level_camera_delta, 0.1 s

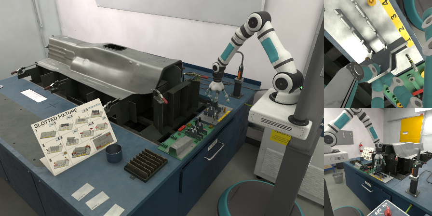R 381 853 1587, 0 100 -1, -62 -1 -79, 2, tips 0 -8 146, 92 -30 144, 6 8 147, -6 7 147, -90 -29 145. Base. Camera 996, 0 50 87, 100 0 0

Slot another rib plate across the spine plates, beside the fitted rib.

R500508499501500500498t500516489i500500500m490487490r509487490l500500500 B500500500
